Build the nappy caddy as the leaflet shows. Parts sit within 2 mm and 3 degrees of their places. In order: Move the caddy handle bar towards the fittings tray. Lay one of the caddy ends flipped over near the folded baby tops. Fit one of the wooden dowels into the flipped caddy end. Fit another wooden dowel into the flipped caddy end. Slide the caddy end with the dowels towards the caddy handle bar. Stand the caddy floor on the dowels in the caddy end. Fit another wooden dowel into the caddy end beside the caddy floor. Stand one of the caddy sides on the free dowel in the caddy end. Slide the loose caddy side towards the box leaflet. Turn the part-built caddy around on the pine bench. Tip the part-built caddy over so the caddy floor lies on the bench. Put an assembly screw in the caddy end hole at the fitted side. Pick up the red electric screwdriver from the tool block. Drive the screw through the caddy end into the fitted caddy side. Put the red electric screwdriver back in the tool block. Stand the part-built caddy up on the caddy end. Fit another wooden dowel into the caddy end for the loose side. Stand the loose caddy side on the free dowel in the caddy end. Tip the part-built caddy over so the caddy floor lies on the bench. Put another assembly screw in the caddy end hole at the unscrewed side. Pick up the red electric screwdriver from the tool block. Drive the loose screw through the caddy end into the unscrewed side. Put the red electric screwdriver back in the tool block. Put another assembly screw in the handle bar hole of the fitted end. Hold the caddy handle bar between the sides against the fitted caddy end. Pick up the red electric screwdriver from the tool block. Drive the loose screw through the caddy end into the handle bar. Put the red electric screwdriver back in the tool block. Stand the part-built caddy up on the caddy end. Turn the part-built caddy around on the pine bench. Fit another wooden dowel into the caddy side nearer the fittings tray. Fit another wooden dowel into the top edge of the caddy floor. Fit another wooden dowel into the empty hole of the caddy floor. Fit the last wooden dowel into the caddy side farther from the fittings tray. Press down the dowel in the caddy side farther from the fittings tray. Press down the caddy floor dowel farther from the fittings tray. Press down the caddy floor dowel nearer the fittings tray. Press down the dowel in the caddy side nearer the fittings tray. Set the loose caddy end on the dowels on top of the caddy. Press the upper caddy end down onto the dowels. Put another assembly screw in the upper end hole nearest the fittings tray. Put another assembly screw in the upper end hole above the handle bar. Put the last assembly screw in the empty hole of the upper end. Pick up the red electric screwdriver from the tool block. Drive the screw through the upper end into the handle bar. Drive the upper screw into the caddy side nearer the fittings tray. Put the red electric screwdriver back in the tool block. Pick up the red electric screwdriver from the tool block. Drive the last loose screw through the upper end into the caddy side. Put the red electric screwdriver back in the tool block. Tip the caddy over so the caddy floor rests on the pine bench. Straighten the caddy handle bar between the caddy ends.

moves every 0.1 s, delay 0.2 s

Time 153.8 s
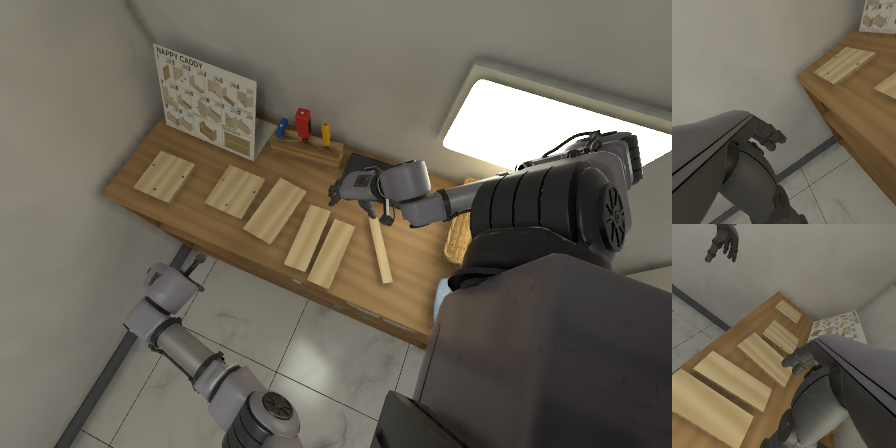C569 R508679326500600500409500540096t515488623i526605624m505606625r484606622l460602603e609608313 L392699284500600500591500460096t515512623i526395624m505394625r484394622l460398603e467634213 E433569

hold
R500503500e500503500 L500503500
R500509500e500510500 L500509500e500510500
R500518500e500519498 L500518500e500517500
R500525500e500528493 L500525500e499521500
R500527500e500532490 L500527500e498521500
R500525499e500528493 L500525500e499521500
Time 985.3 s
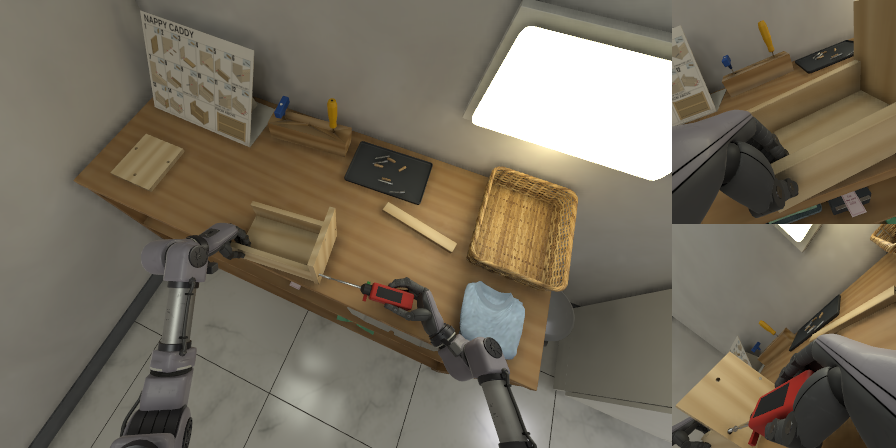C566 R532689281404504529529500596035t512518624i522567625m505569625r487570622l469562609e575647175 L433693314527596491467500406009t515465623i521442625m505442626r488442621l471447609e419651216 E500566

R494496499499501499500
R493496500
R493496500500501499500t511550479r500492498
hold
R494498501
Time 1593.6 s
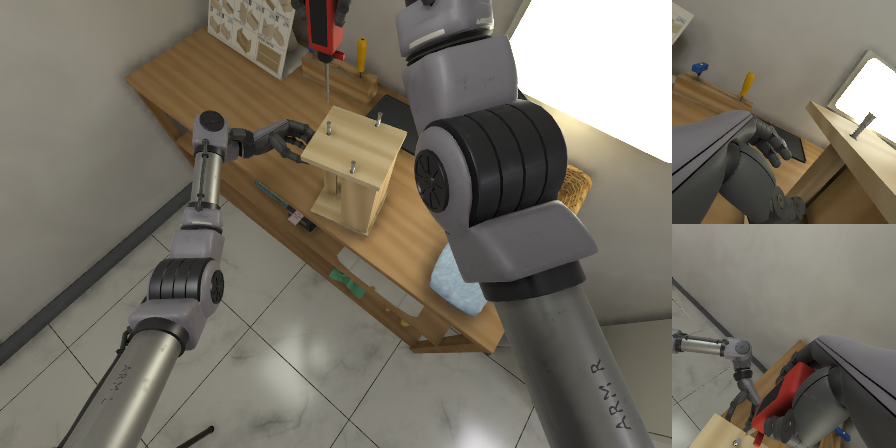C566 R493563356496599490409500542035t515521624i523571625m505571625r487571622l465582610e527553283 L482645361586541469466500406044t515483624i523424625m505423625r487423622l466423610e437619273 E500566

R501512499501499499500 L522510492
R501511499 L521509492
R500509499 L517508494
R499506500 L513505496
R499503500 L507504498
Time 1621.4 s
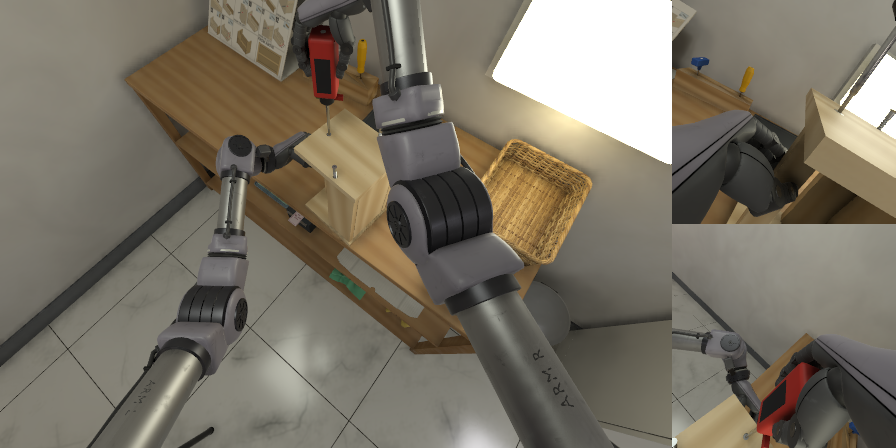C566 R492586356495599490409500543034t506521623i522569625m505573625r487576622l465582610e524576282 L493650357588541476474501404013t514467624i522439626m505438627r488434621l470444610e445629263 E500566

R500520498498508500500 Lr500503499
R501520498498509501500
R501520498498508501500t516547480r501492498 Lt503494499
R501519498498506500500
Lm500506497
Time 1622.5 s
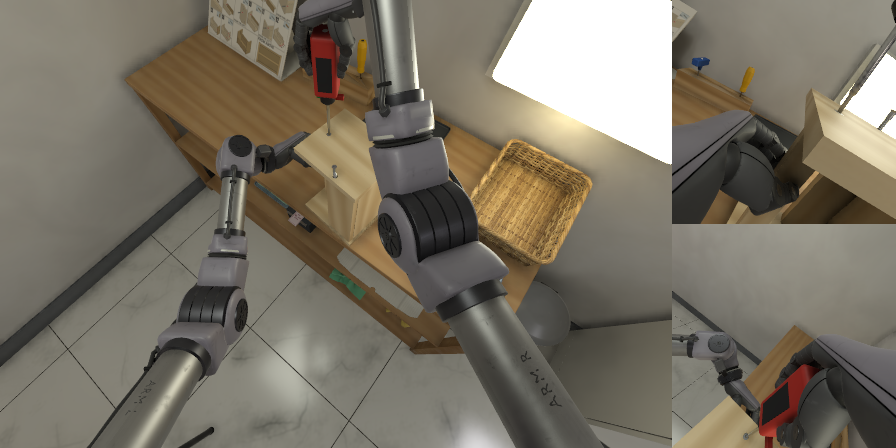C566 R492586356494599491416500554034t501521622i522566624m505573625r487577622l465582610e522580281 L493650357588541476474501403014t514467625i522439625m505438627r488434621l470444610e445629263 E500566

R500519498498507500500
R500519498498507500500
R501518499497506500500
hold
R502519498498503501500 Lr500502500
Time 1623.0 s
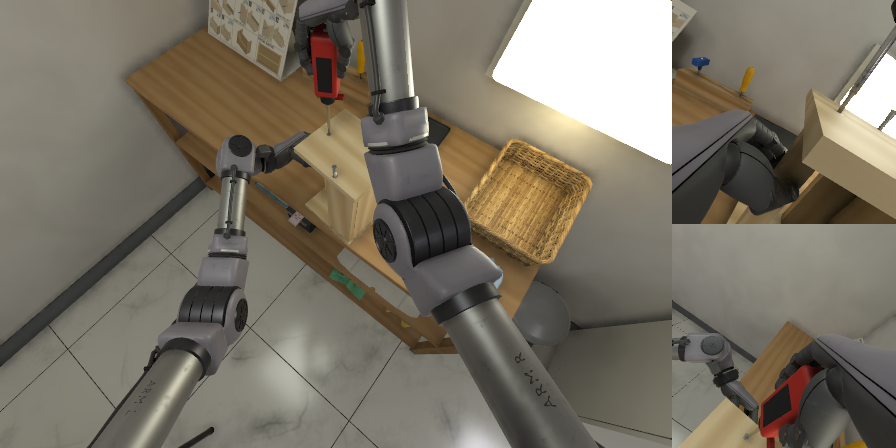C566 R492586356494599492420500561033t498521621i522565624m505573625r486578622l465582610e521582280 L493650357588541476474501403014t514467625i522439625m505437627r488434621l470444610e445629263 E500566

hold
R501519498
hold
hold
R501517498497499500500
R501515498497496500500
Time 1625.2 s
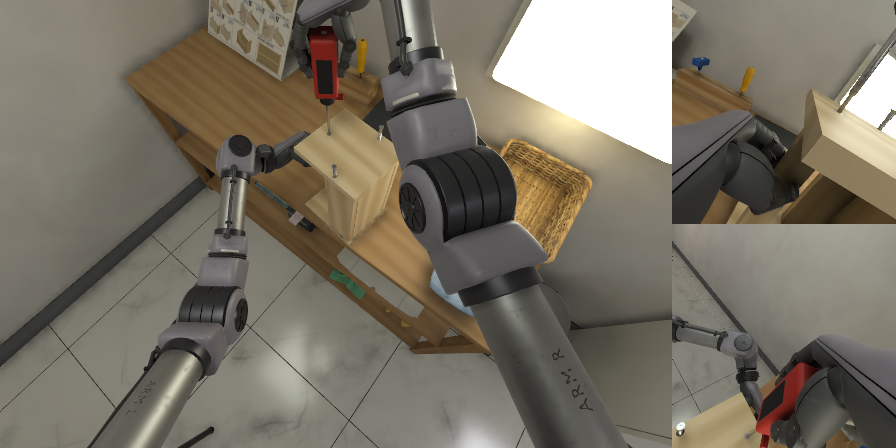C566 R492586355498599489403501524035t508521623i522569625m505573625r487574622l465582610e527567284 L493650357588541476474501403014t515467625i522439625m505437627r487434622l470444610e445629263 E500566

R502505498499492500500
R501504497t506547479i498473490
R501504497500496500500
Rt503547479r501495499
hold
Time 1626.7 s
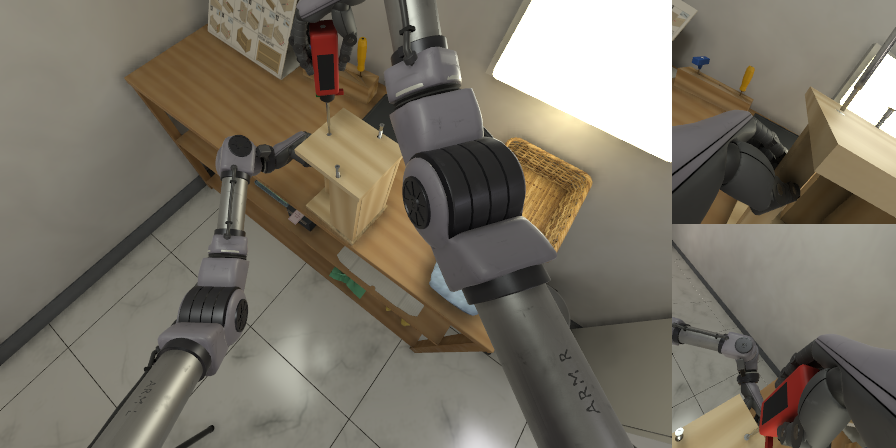C566 R493582355497599488404501527033t498522621i522566625m505574626r486578622l465582610e527564284 L493650357588541476474500403014t515468625i522440625m505439626r488435621l470444610e445629263 E500566

R499480500500508500500
R500482501500508500500
R500486501500507500500t517545482r501491498
R500492501500504500500
hold
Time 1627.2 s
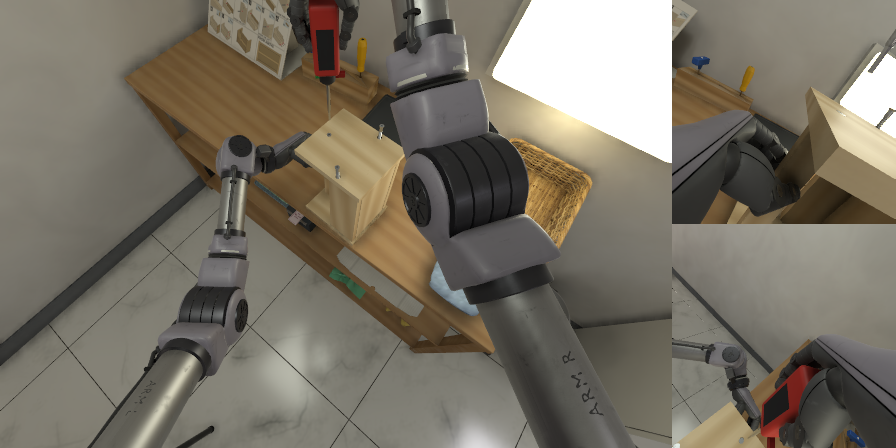C566 R493574355496599488408501540033t499522622i522566625m505574626r486578622l465582610e526563284 L493650357588541476474500403014t515469625i522441625m505439626r488435621l470444610e445629263 E500566

hold
Rt516546481
Lt502488497i500503499m500505498r500501500
Lt504473490i499511496m500510496r500503499
Lt506458478i498519491m500514493r501505499
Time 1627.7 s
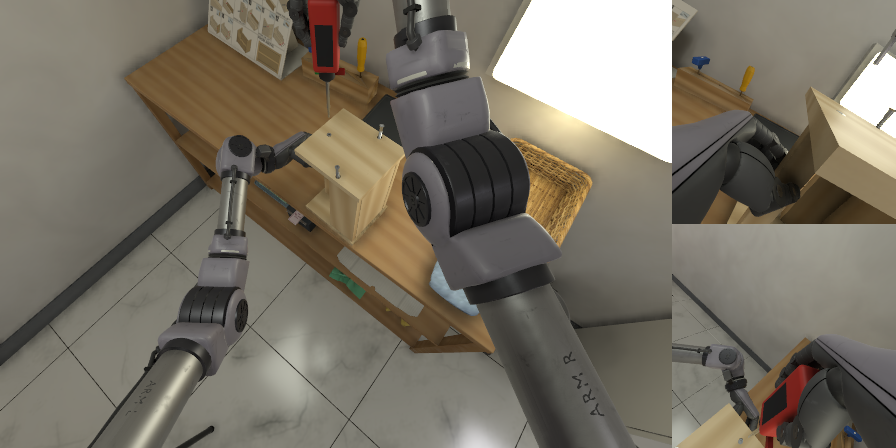C566 R492573355496599488409501541034t502521622i522567625m505573626r487577622l465582610e526562284 L493650357588541476474500403014t515469625i522441625m505439626r488435621l470444610e445629263 E500566

R500499500 Lt507453472i498523489m500517492r501507498
Lm500517491l500501500
L500500501500498500500t508455473
Rt515546481i498476491 L500501501500495500500m500518491
L500501501500493500500
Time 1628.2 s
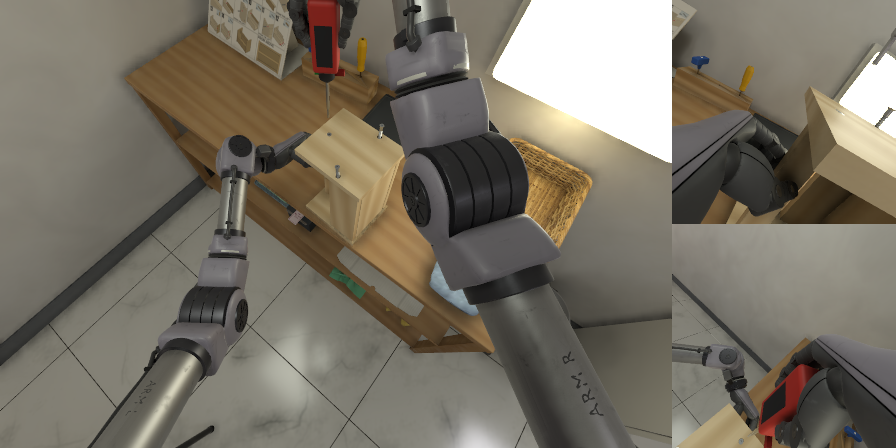C566 R492573355496599488409501541034t503521623i522568625m505573626r487577622l465582610e526563284 L493650357588541477474500403010t514465624i521442625m505439626r488436621l470445610e445629263 E500566

L501501500499492500500
L501501500499492500500
L501501500500492500500
L501501500500491500500
L501501500500491500500t510456474i498524488m500520489r501510497
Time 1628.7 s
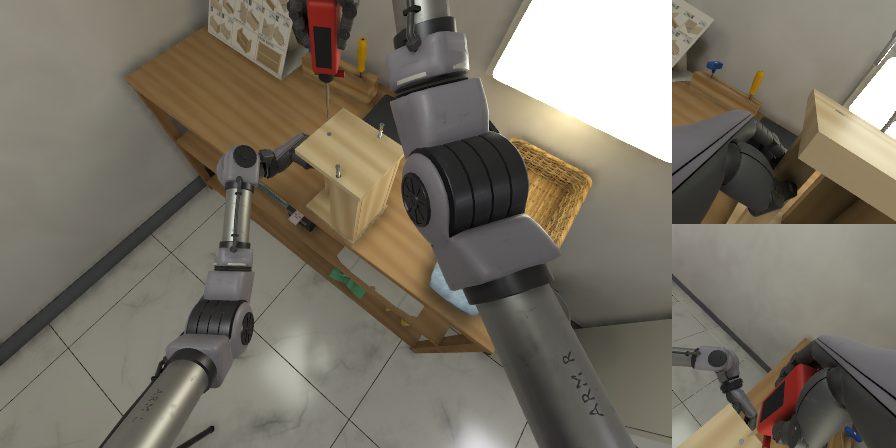C566 R492573355496599488409501541035t505521623i522568625m505573626r487576622l465582610e526563284 L493650357590541486485500401011t513465624i522441625m505438627r488434622l470445610e447634257 E500566

L501501500500491500500
L500501500500491500500
L500501500500491500500
L500501500500492500500
hold
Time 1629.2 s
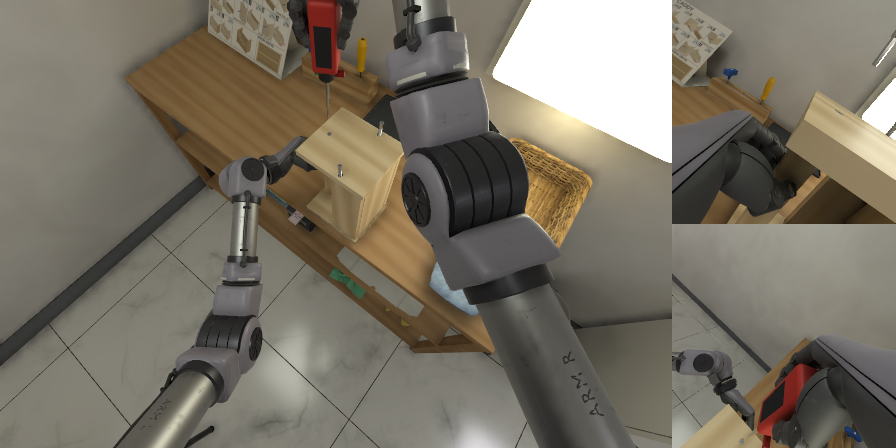C566 R492573355496599488409501541035t505521623i522568625m505573626r487576622l465582610e526563284 L493650356591541497497500400011t513465624i522441625m505437627r487433623l470445610e451638252 E500566

hold
Lt511457475m500522488r501512496
hold
hold
L501501501
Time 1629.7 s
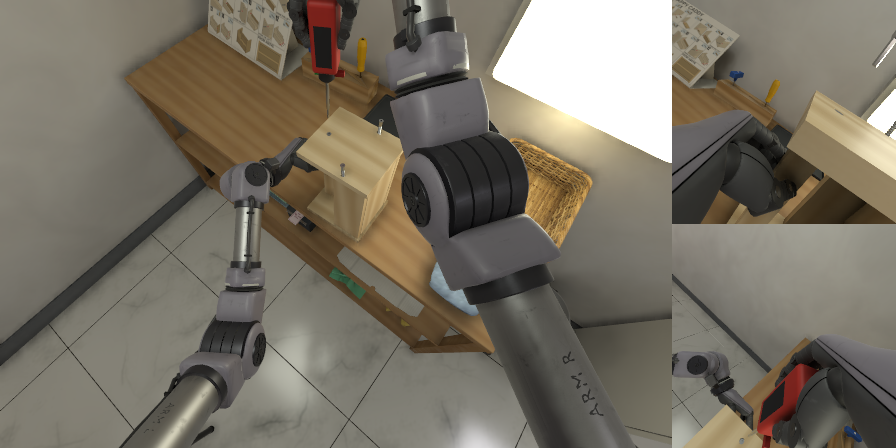C566 R492573355496599488409501541035t505521623i522568625m505573626r487576622l465582610e526563284 L493650356591541500500500400011t513465624i522441625m505437627r487433622l470445610e451639251 E500566

hold
hold
Rt511547480
hold
hold
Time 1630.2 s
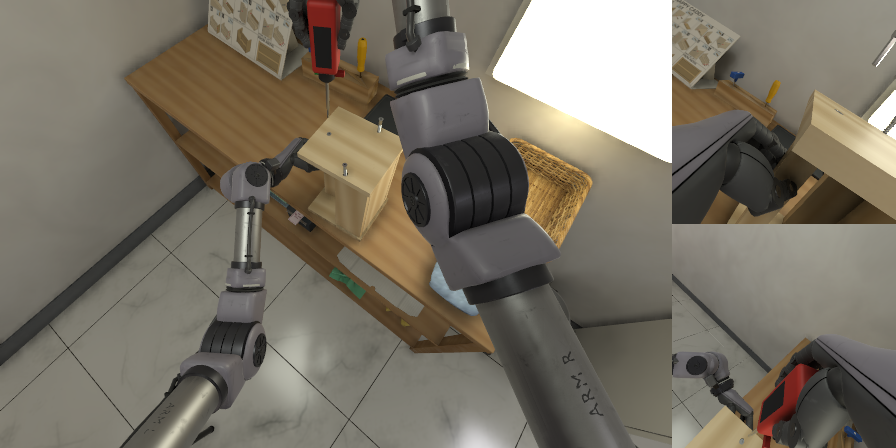C566 R492573355496599488409501541035t505521623i522568625m505573626r487576622l465582610e526563284 L493650356591541500500500400011t514465624i522441625m505438627r488434622l470445610e452639250 E500566

hold
Lt511457475m500522487r501510497
hold
hold
hold
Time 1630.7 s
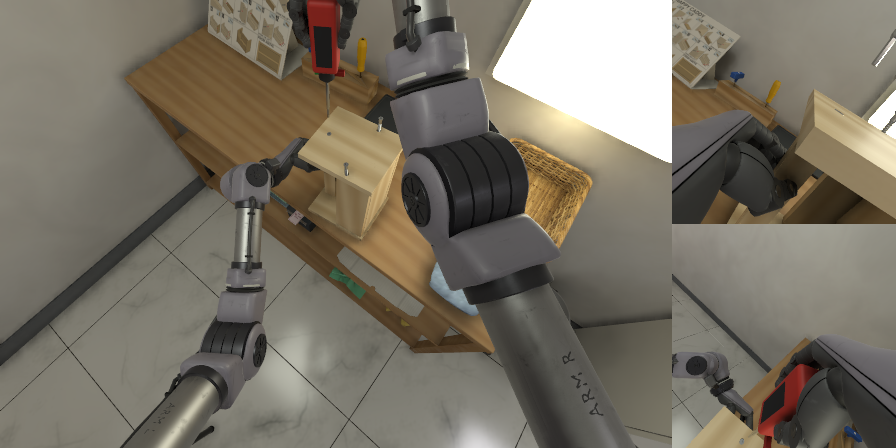C566 R492573355496599488409501541034t504521623i522568625m505573626r487576622l465582610e526563284 L493650356591541501500501400011t514465624i522441625m505438627r488434622l470445610e452639250 E500566

hold
hold
hold
hold
hold
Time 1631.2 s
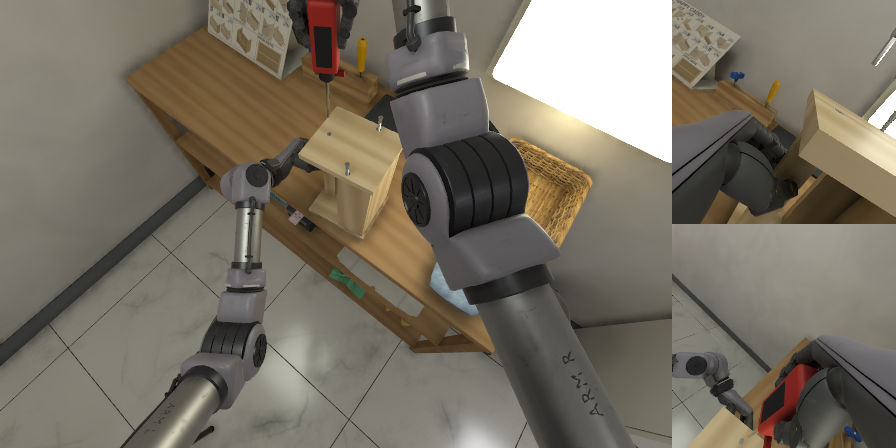C566 R492573355496599488409501541034t504521623i522568625m505573626r487576622l465582610e526563284 L493650356591541501500501400011t514465624i522441625m505438627r488434622l470445610e452639250 E500566

hold
hold
hold
Rt514547480m500482493r501494499
Lt511457475m500522486
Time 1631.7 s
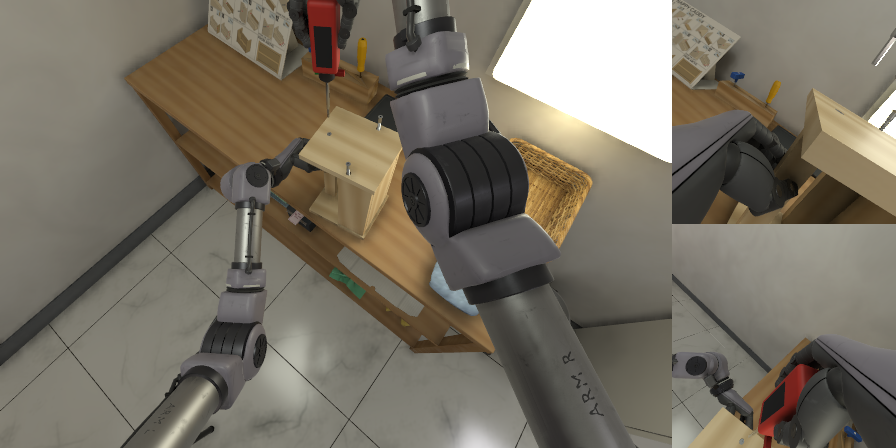C566 R492573355496599488409501541034t504521623i522568625m505573626r487576622l465582610e526563284 L493650356591541501501501400011t514465624i522441625m505438626r488435622l470445610e452639250 E500566

hold
R503498501501504500500
R508496503501510499500
R515495504501516499500
R521495504500521500500
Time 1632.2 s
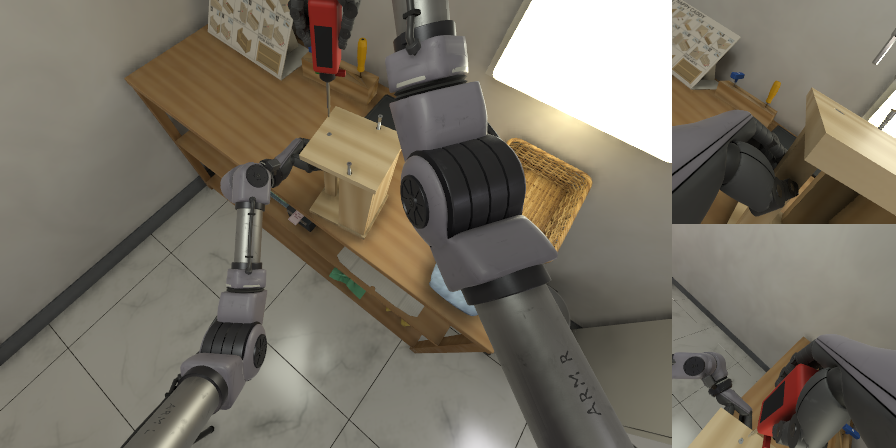C566 R494573356495599489411501546035t505521623i522568625m505573626r487576622l465582610e526565284 L493650356591541501501501400011t515465624i521441625m505438626r488435622l470445610e452639250 E500566

R525498503500524500500
R528498504500526500500
R528498504501526500500
R529497504501528499500
R527498503500526499500
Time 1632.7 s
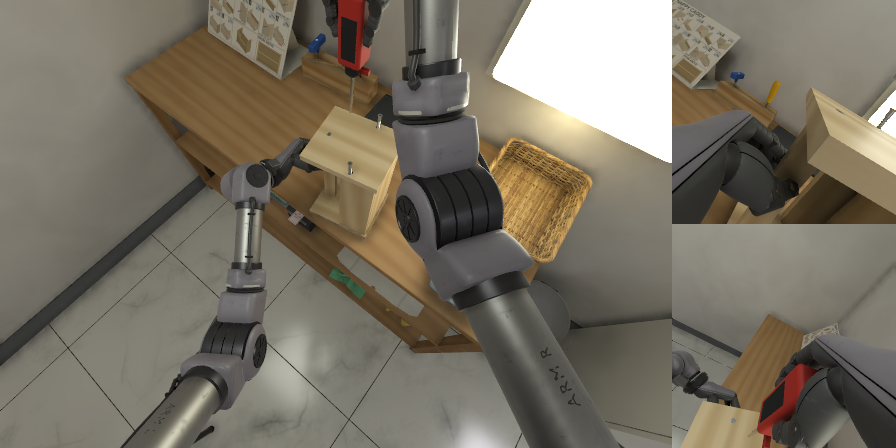C566 R506571357491599493438500578035t505521623i522568625m505573626r487576622l465582610e527576284 L493650356591541501501501400011t515465624i521441625m505439626r488435622l470445610e452639250 E500566

R523498503500523499500
R520499503500519500500
R514498502500514500500
R509499502500509499500
hold
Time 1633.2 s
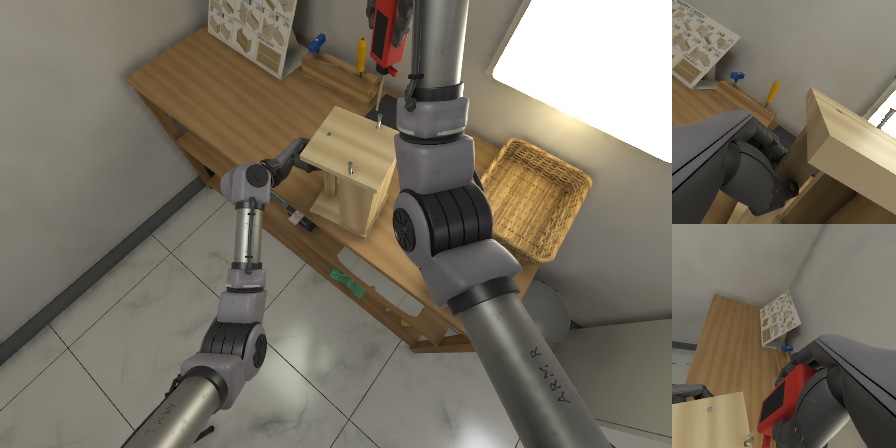C566 R517571359489599497472500596035t505521623i522568625m505573626r487576622l465582610e527581283 L493650356591541501501501400011t515465624i521441625m505439626r488435622l470445610e452639250 E500566

hold
hold
R500503506498500500500t511547480m500483494
R499507512495500499500 Lm500522486r501508498
R499508515495500499500 Lt510458476
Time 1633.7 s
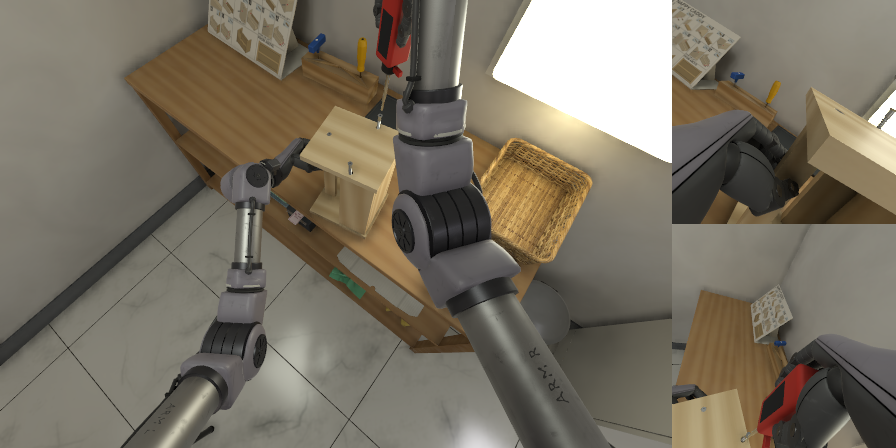C566 R518572360489599496475501597035t505521623i522568625m505573626r487576622l465582610e527581283 L493650356591541501501501400011t515465624i521441625m505439626r488435622l470445610e452639250 E500566

R498506513496500499500
R499503508
hold
R500499501500500500500
hold
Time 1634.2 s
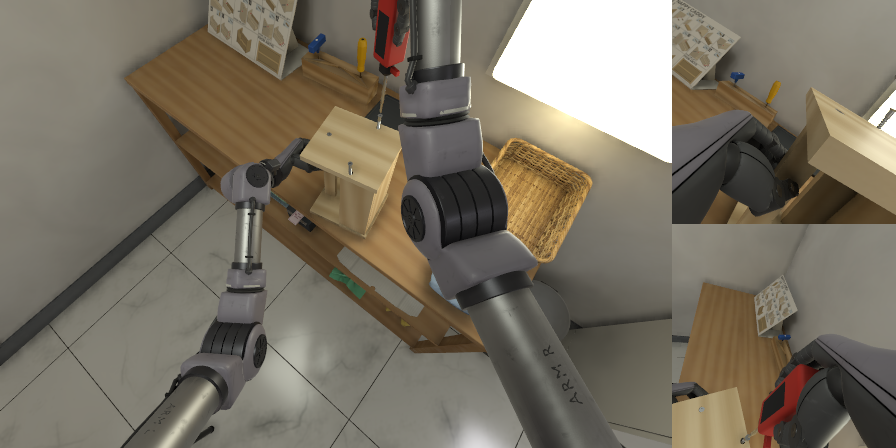C566 R517575364490599490475508597034t504521623i522568625m505573626r487576622l465582610e529575284 L493650356591541501501501400011t515466624i521441625m505439626r488435622l470445610e452639250 E500566

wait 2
R501501500
R502503499
R502505499
R501503500
R500501500
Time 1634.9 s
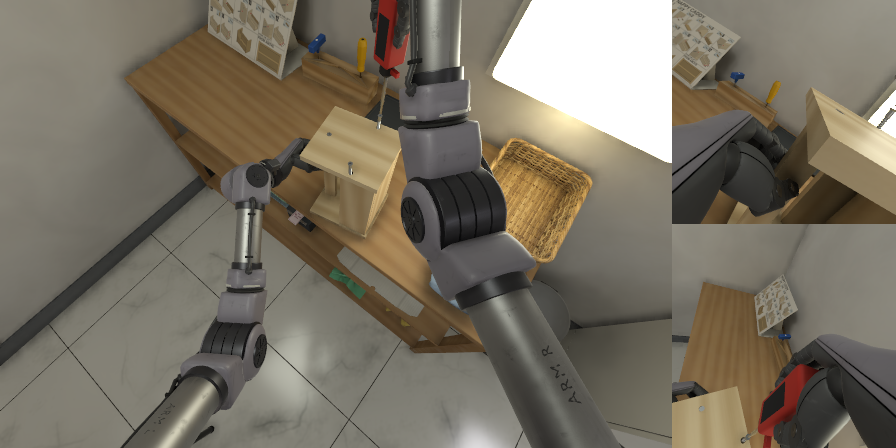C566 R518576364490599490475508597034t504521623i522568625m505573626r487576622l465582610e529577284 L493650356591541501501501400011t515466624i521441625m505439626r488435622l470445610e452639250 E500566

hold
hold
R500499501
hold
hold
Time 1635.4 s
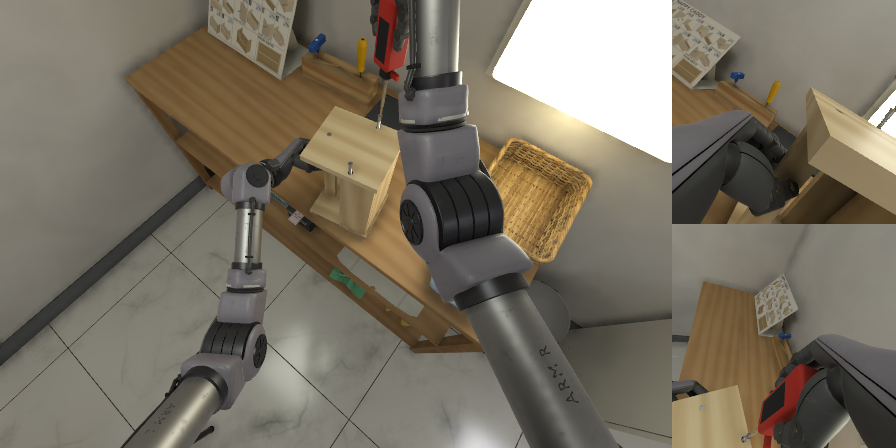C566 R518577364490599490475508597034t504521623i522568625m505573626r487576622l465582610e529578284 L493650356591541501501501400011t515466624i521441625m505439626r488435622l470445610e452639250 E500566

R500500500
R500501500
R500502500t514547480
R501502501
hold
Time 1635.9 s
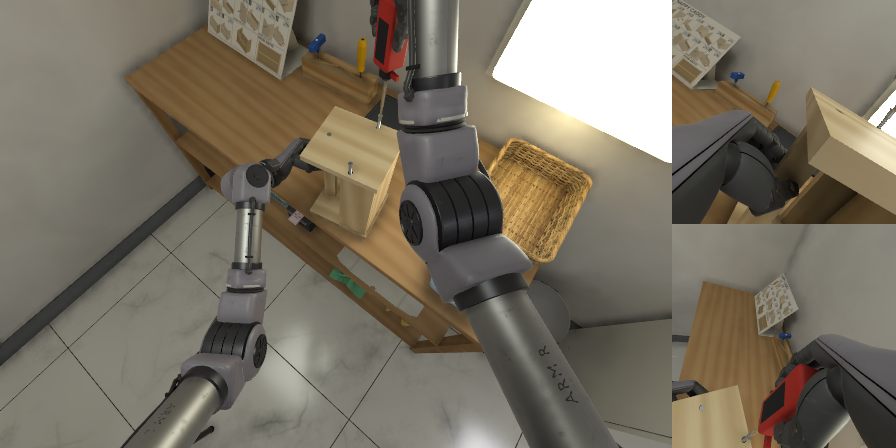C566 R518577364490599490475507597034t504521623i522568625m505573626r487576622l465582610e529578284 L493650356591541501501501400011t515466624i521442625m505439626r488436622l470445610e452639250 E500566

R500502501 Lt509458476
R500502501
hold
R501501500
hold
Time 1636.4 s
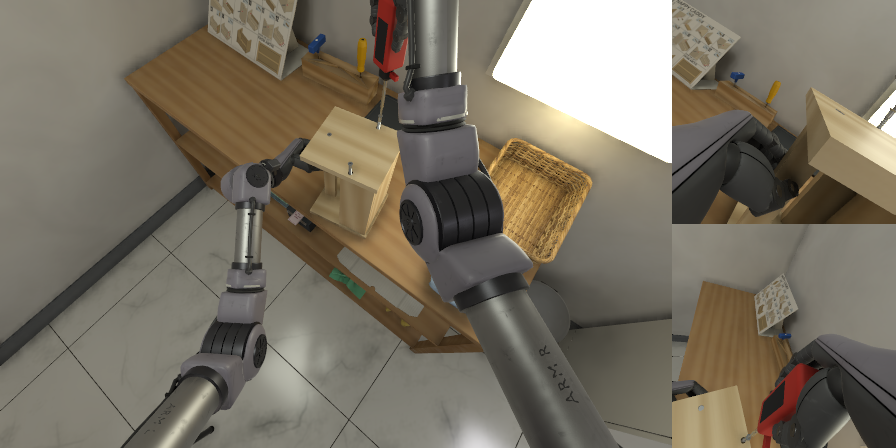C566 R518577364491599490475508597035t505521623i522568625m505573626r487576622l465582610e529578284 L493650356591541501501501400011t515466624i521442625m505439626r488436622l470445610e452639250 E500566

R499499500
R499500500
R500500500
hold
R501500500
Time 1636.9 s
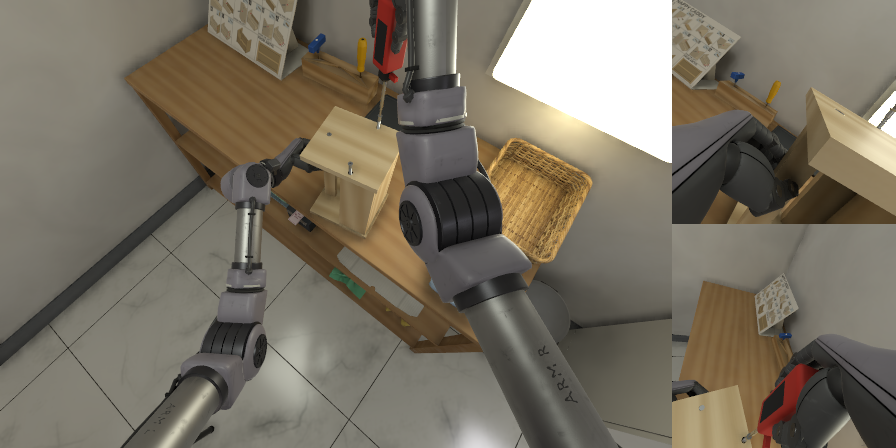C566 R518578364491599490475508597035t505521623i522568625m505573626r487576622l465582610e529578284 L493650356591541501501501400011t515466624i521442625m505439626r488436622l470445610e452639250 E500566

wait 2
R500502500
R500504500
R500506500t511547479r501495500
R500507500
hold
R500508499t515546480m500482493r501492499
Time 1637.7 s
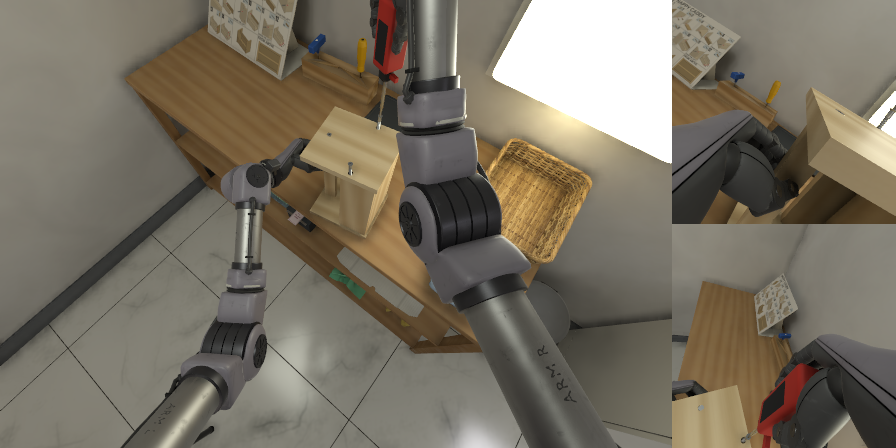C566 R518578364490599490475507597034t504521623i522568625m505573626r487576622l465582610e529579284 L493650356591541501501501400011t515466624i521442625m505439625r488436622l470445610e452639250 E500566

R500508497500500500500
R501508495501500500500
R501508493503500500500
R500508492503501501500t518546481
R500508491503501501500
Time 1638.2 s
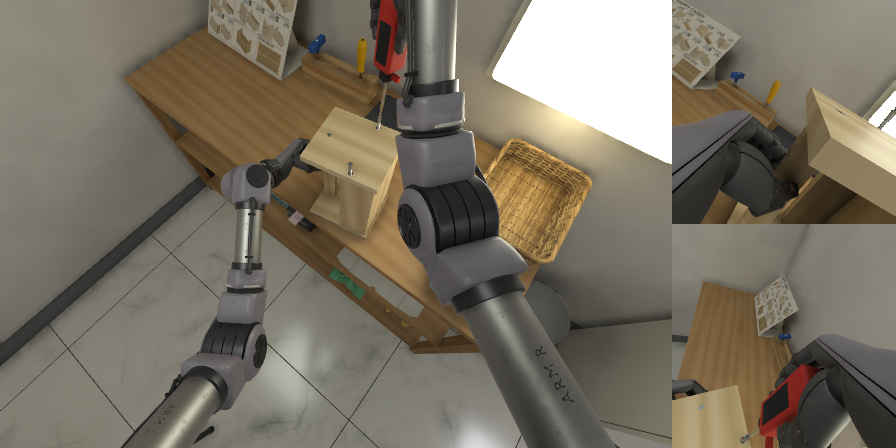C566 R518578363491599492474505597033t501522622i522567625m505573625r486578623l465582610e528582283 L493650356591541501501501400011t515466624i521442625m505439625r488436622l470445610e452639250 E500566

R500508492503501501500
R500508494
R500507496t518547480
hold
R500508499
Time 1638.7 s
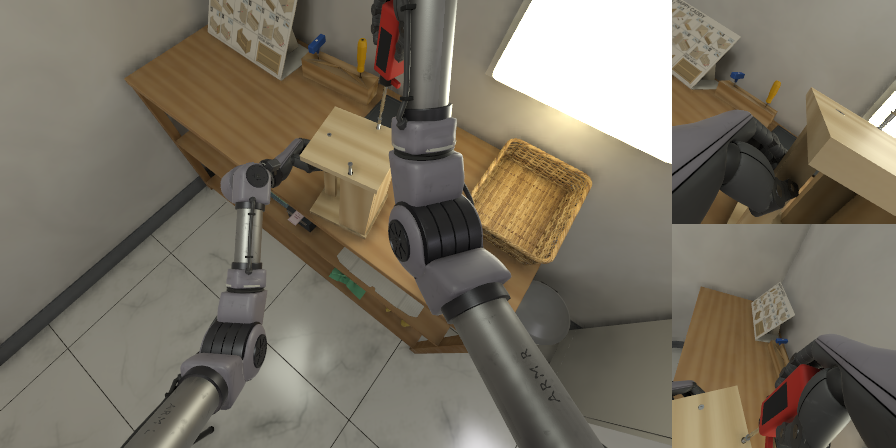C566 R518579360490599498475500597034t502521622i522567625m505573625r487577622l465582610e527587281 L493650357591541501501501400011t515466624i521442625m505439625r488436622l470445610e452639250 E500566

hold
hold
Rt519547480
R500507500
hold
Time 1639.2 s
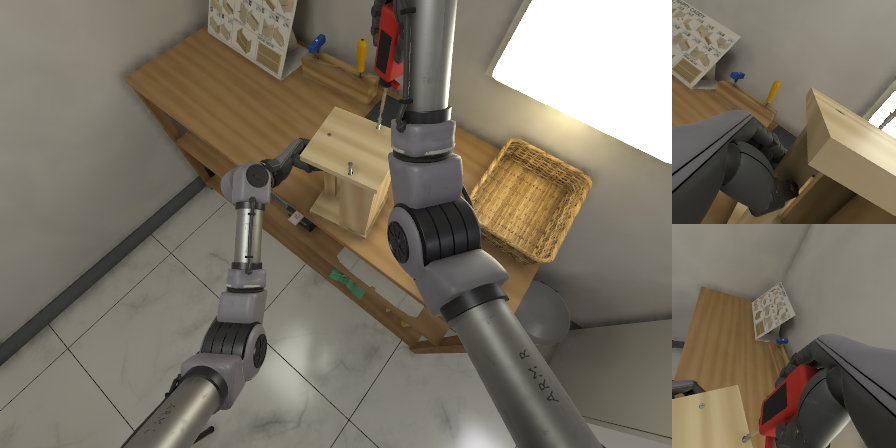C566 R518579360490599498474500597034t502521622i522567625m505573625r487577622l465582610e526587281 L493650357591541501501501400011t515466624i521442625m505439625r488436622l470445610e452639250 E500566

hold
hold
hold
hold
Rt520548480
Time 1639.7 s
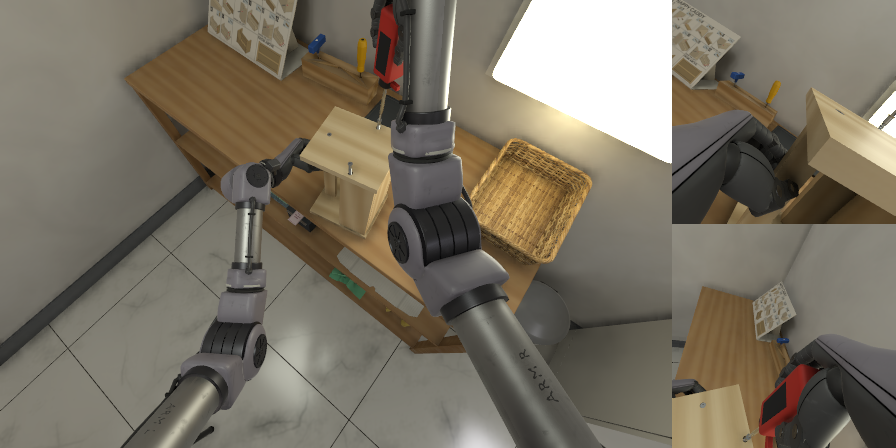C566 R518580360490599497474500597034t502521622i522567625m505573625r487577622l465582610e527588281 L493650357591541501501501400011t515466624i521442625m505439625r488436622l470445610e452639250 E500566

hold
hold
hold
hold
hold
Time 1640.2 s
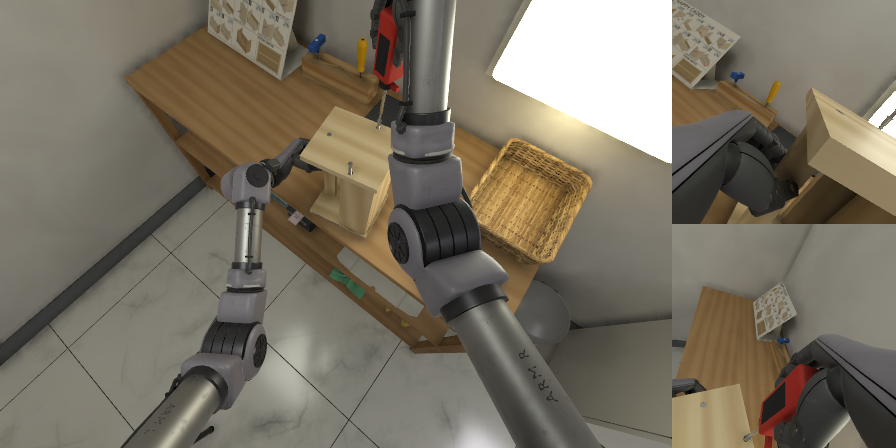C566 R518580360490599497474500596034t504521623i522567625m505573625r487577622l465582610e527588281 L493650357591541501501501400011t515466624i521442625m505439625r488436622l470445610e452639250 E500566

hold
hold
hold
hold
hold
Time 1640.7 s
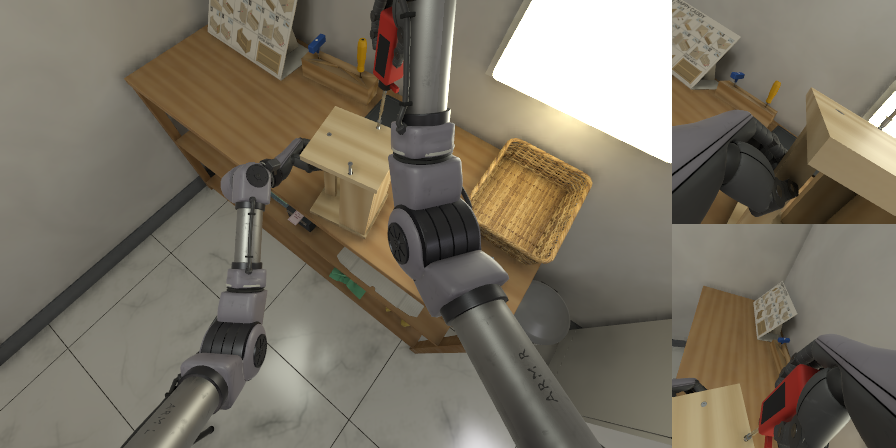C566 R518581360490599497474500596034t504521623i522567625m505573625r487577622l465582610e527588281 L493650357591541501501501400011t515466624i521442625m505439625r488436622l470445610e452639250 E500566

hold
hold
hold
Rt520548479
hold
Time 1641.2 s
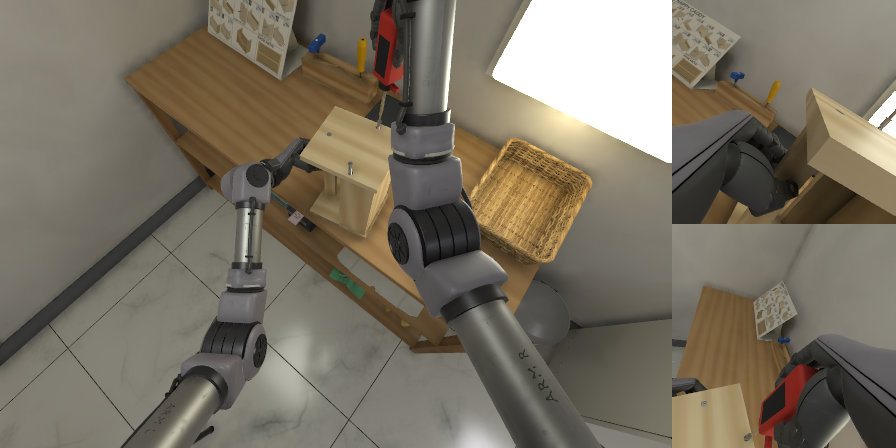C566 R518581360490599497473500596034t504521623i522567625m505573625r487577622l465582610e527588281 L493650357591541501501501400011t515466624i521442625m505439625r488436622l470445610e452639250 E500566

hold
hold
hold
hold
hold
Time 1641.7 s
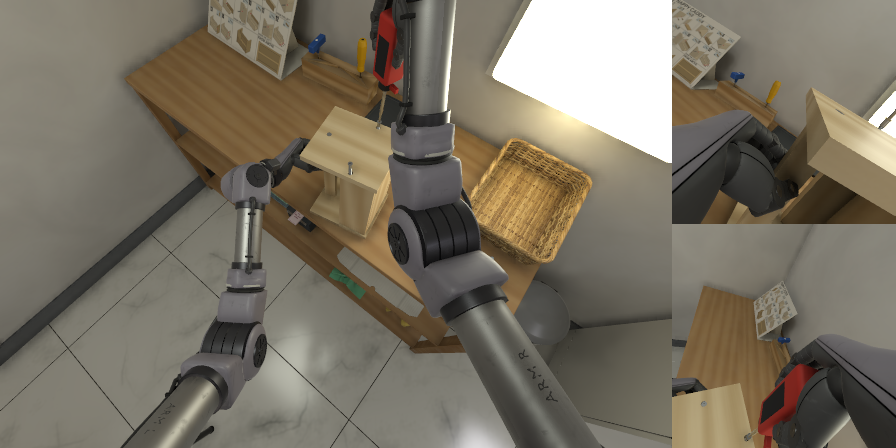C566 R518581360490599497473500596035t505520623i522568625m505573625r487576622l465582610e527588281 L493650357591541501501501400011t515466624i521442625m505439625r488436622l470445610e452639250 E500566

hold
hold
hold
hold
hold
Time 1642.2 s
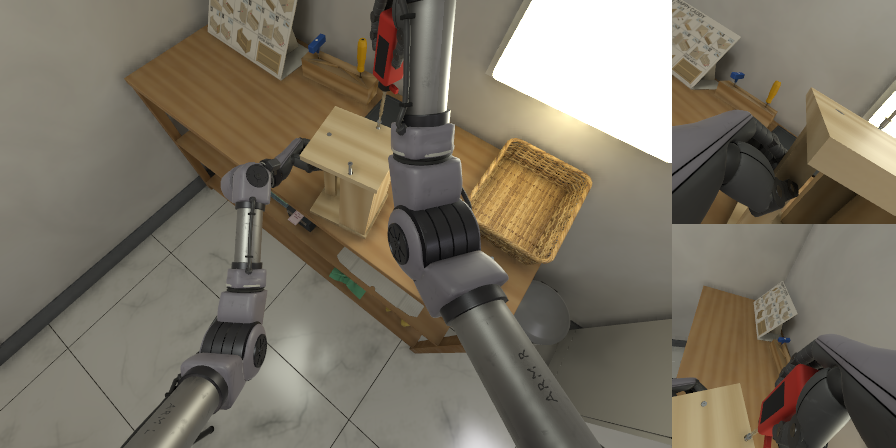C566 R518581360490599497473500596035t505520623i522568625m505573625r487576622l465582610e527588281 L493650357591541501501501400011t515466624i521442625m505439625r488436622l470445610e452639250 E500566

hold
hold
hold
R500501500
R500503500
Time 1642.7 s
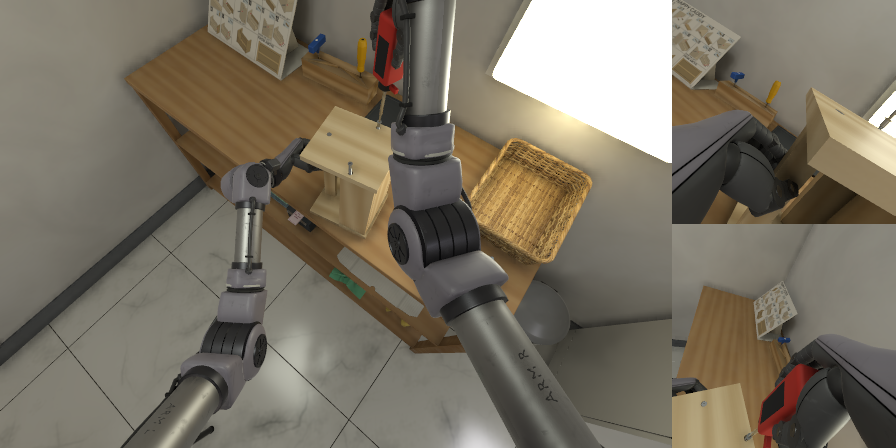C566 R518581360490599497473500596035t505520623i522568625m505573625r487576622l465582610e527588281 L493650357591541501501501400011t515466624i521442625m505439625r488436622l470445610e452639250 E500566

R500506500
R501508500
R501508499t516548478m500483494
R500509499
hold
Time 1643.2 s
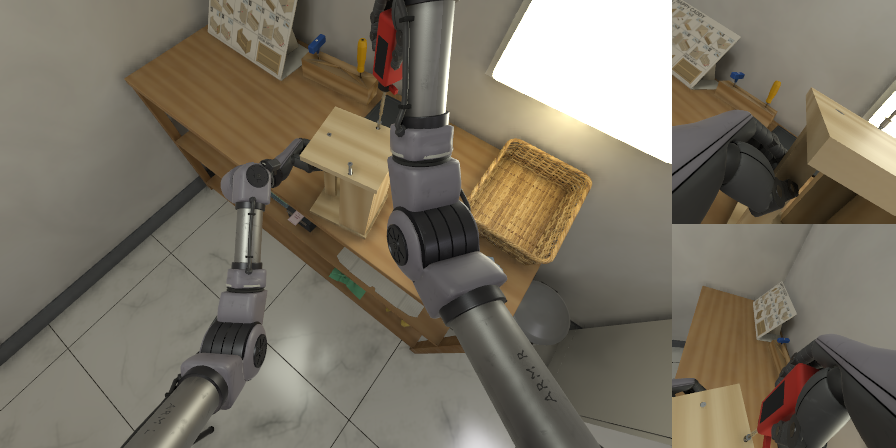C566 R518581360490599498474500596035t506520623i522568625m505573625r487575622l465582610e527589281 L493650357591541501501501400011t515466624i521442625m505439625r488436622l470445610e452639250 E500566

R500509499
hold
R500510499 Lt508457477m500522487r501507498
hold
hold
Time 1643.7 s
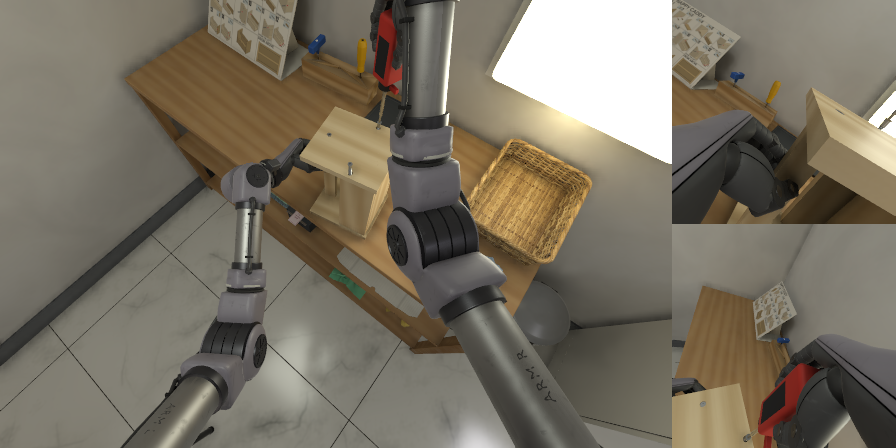C566 R518581360490599498474499596034t505521623i522567625m505573625r487576622l465582610e526589281 L493650357591541501501501400011t515466624i521442625m505439625r488436622l470445610e452639250 E500566

hold
R500509499
hold
hold
hold
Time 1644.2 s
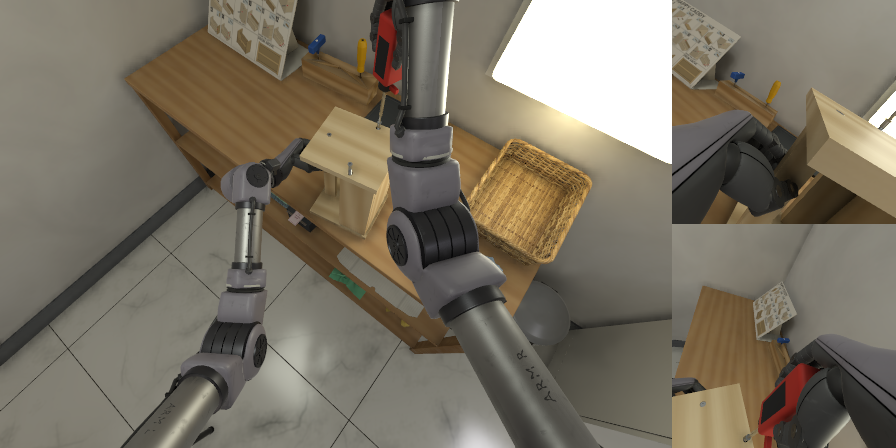C566 R518581360490599498473500596034t504521623i522567625m505573625r487576622l465582610e526589281 L493650357591541501501501400011t514466624i521442625m505439625r488436622l470445610e452639250 E500566

R501509499
R501510499
hold
R500509499
hold
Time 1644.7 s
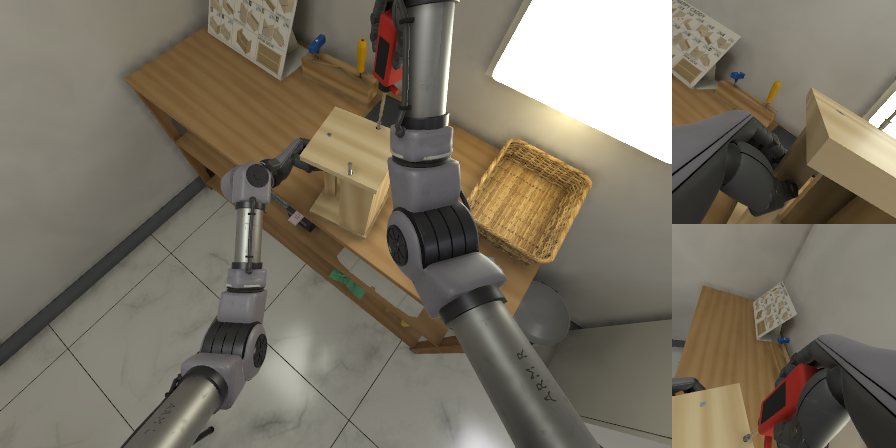C566 R518582360490599498473499596034t504521623i522567625m505573625r487576622l465582610e526589281 L493650357591541501501501400011t514466624i521442625m505439625r488436622l470445610e452639250 E500566

R500509499
hold
R500509499
R500510499 Lt510457476r501507498
hold
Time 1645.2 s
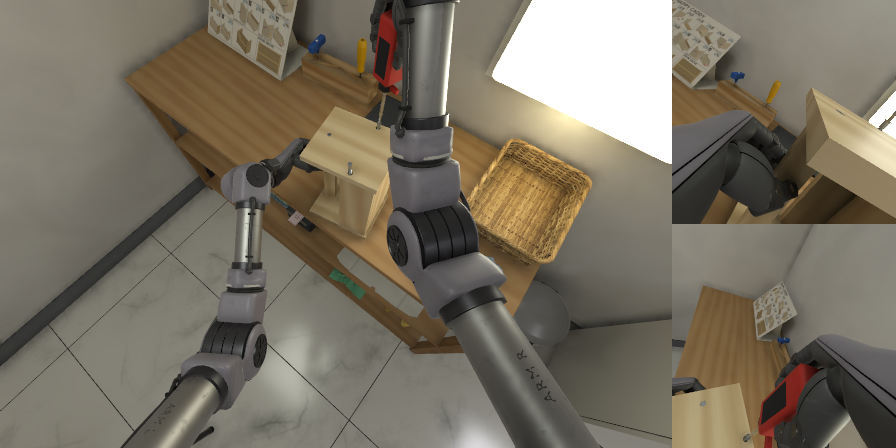C566 R518582360490599498473500596034t503521622i522567625m505573625r487577622l465582610e527589281 L493650357591541501501501400011t514466624i521442625m505439625r488436622l470445610e452639250 E500566

hold
Rt520548479r500492498
hold
hold
hold
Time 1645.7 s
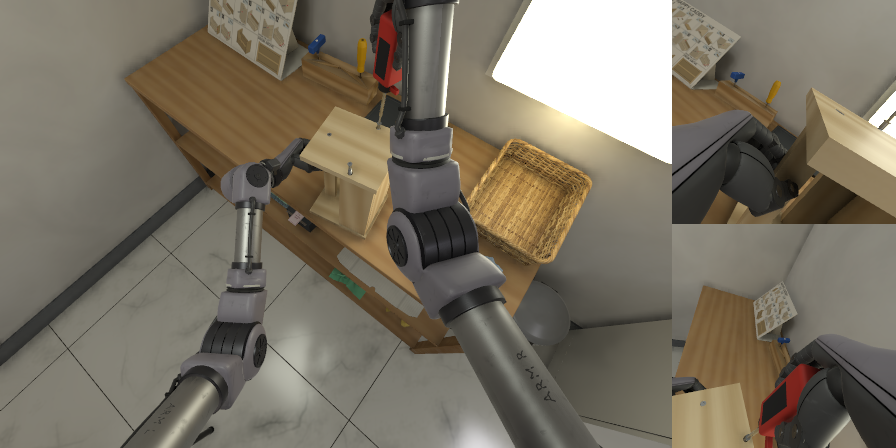C566 R518582360490599498473500596034t503521622i522567625m505573625r487577622l465582610e526589281 L493650357591541501501501400011t514466624i521442625m505439626r488436622l470445610e452639250 E500566

R500509499
hold
R500509499
hold
R501509499
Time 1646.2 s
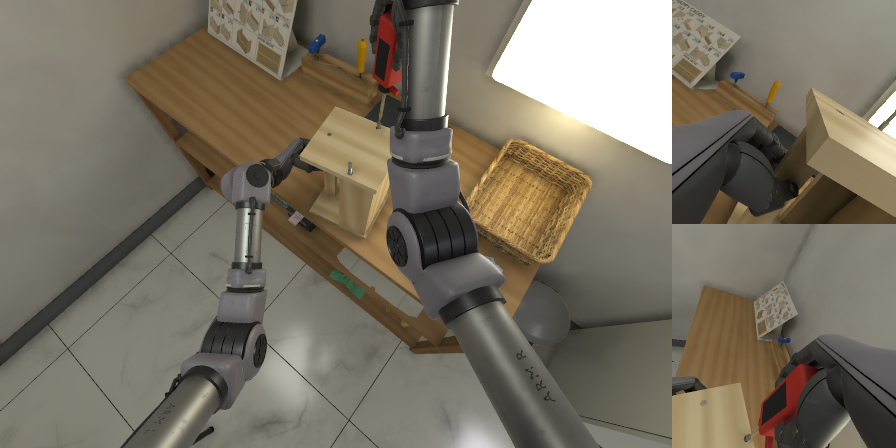C566 R518582360490599498473500596034t503521622i522567625m505573625r487577622l465582610e526590281 L493650357591541501501501400011t514466624i521442625m505439626r488436622l470445610e452639250 E500566

Rt521548479r500493499
R501509499
R500509499
R500510499
hold
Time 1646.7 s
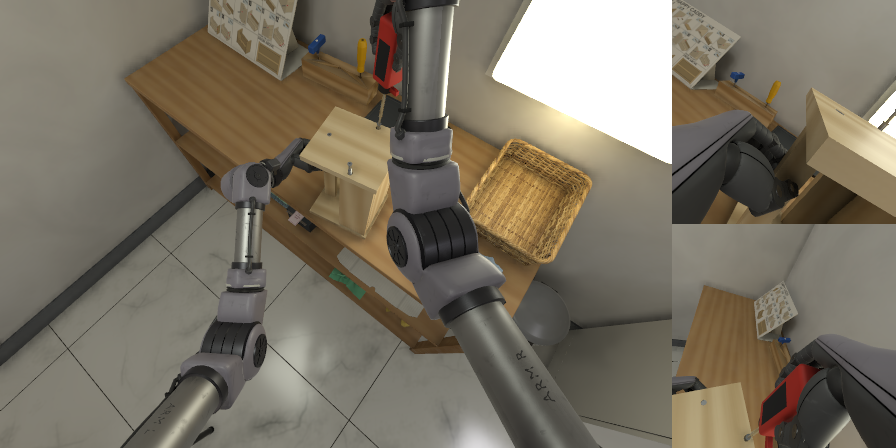C566 R518583360490599498473500596034t503521622i522567625m505573625r487577622l465582610e527590281 L493650357591541501501501400011t514466624i521442625m505439626r488436622l470445610e452639250 E500566

hold
hold
Rt522548479
hold
hold
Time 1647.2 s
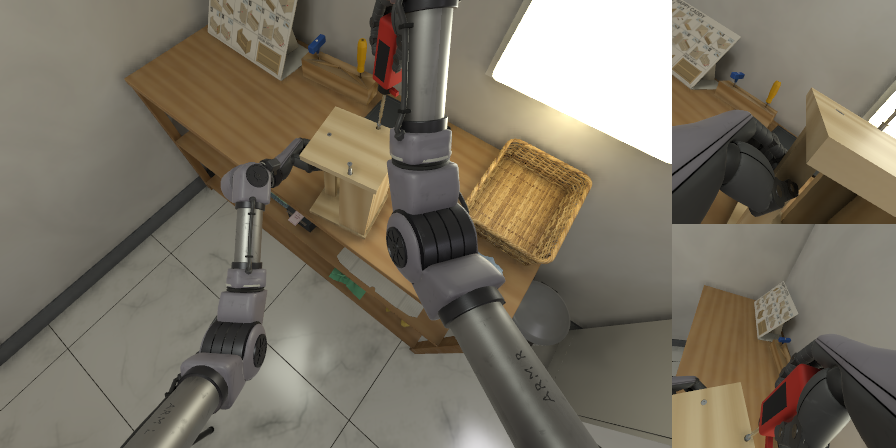C566 R518583360490599498473500596034t503521622i522567625m505573625r487577622l465582610e526590280 L493650357591541501501501400011t514466624i521442625m505439626r488436622l470445610e452639250 E500566

hold
hold
hold
hold
Rt523549478
